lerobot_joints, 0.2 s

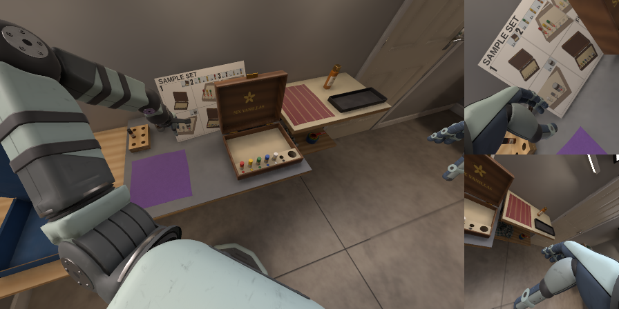R joints 160 52 56 111 77 -16 -35, 458 -277 383, -1 0 -100, 100 0 -1, 81, tips 13 -10 103, 18 89 104, 3 90 105, -11 90 102. L joints 150 39 -8 114 27 14 -5, 468 451 131, -1 -1 -100, -80 -61 1, 28, tips 12 -19 104, 20 -60 105, 5 -60 106, -9 -34 55. Torso joints 787. Base. Head 24 55. Camera 120 30 649, 52 23 -82, 41 -91 0
{"right_j1.pos": 160.2, "right_j2.pos": 51.8, "right_j3.pos": 56.2, "right_j4.pos": 110.7, "right_j5.pos": 77.2, "right_j6.pos": -16.5, "right_j7.pos": -35.4, "right_grip.pos": 100, "right_thumb_x.pos": 12.5, "right_thumb_y.pos": -10.3, "right_thumb_z.pos": 103.3, "right_index_x.pos": 17.8, "right_index_y.pos": 89.0, "right_index_z.pos": 104.3, "right_middle_x.pos": 3.3, "right_middle_y.pos": 89.6, "right_middle_z.pos": 105.3, "right_ring_x.pos": -10.6, "right_ring_y.pos": 89.9, "right_ring_z.pos": 102.2, "left_j1.pos": 150.0, "left_j2.pos": 39.1, "left_j3.pos": -8.3, "left_j4.pos": 113.5, "left_j5.pos": 27.3, "left_j6.pos": 13.6, "left_j7.pos": -5.0, "left_grip.pos": 35, "left_thumb_x.pos": 12.4, "left_thumb_y.pos": -18.9, "left_thumb_z.pos": 104.2, "left_index_x.pos": 19.5, "left_index_y.pos": -60.0, "left_index_z.pos": 105.3, "left_middle_x.pos": 5.5, "left_middle_y.pos": -59.7, "left_middle_z.pos": 105.5, "left_ring_x.pos": -8.7, "left_ring_y.pos": -33.5, "left_ring_z.pos": 55.3, "t1.pos": 787.0, "forward.pos": 0.0, "left.pos": 0.0, "turn_left.pos": 0.0, "pan.pos": 24.1, "tilt.pos": 55.0}

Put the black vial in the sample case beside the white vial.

{"right_j1.pos": 160.3, "right_j2.pos": 51.7, "right_j3.pos": 56.2, "right_j4.pos": 110.5, "right_j5.pos": 77.2, "right_j6.pos": -16.5, "right_j7.pos": -35.5, "right_grip.pos": 100, "right_thumb_x.pos": 12.5, "right_thumb_y.pos": -10.3, "right_thumb_z.pos": 103.3, "right_index_x.pos": 17.8, "right_index_y.pos": 89.0, "right_index_z.pos": 104.3, "right_middle_x.pos": 3.3, "right_middle_y.pos": 89.6, "right_middle_z.pos": 105.3, "right_ring_x.pos": -10.6, "right_ring_y.pos": 89.9, "right_ring_z.pos": 102.2, "left_j1.pos": 152.5, "left_j2.pos": 43.1, "left_j3.pos": -14.3, "left_j4.pos": 108.4, "left_j5.pos": 25.5, "left_j6.pos": 10.9, "left_j7.pos": -9.8, "left_grip.pos": 35, "left_thumb_x.pos": 12.5, "left_thumb_y.pos": -19.0, "left_thumb_z.pos": 104.2, "left_index_x.pos": 19.5, "left_index_y.pos": -60.3, "left_index_z.pos": 105.3, "left_middle_x.pos": 5.4, "left_middle_y.pos": -60.5, "left_middle_z.pos": 104.9, "left_ring_x.pos": -8.8, "left_ring_y.pos": -34.3, "left_ring_z.pos": 54.7, "t1.pos": 786.5, "forward.pos": 0.0, "left.pos": -0.1, "turn_left.pos": 0.0, "pan.pos": 24.0, "tilt.pos": 55.0}
